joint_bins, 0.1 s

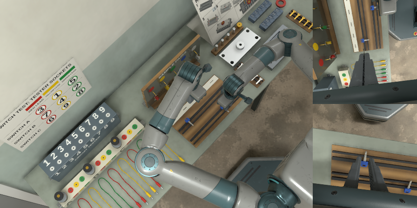R joints 67 27 -80 119 -109 99 88, 478 -74 71, 0 0 -100, -1 100 0, 20. L joints 100 27 -82 103 101 -100 -13, 568 93 322, 0 0 -100, -100 0 0, 1. Torso joints 749. Base. Camera 185 508 1813, 30 -19 -94, -71 -70 -8

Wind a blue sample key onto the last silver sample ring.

126 128 126 127 124 126 128 40 128 128 128 128 128 128 128 0 128 128 128 128
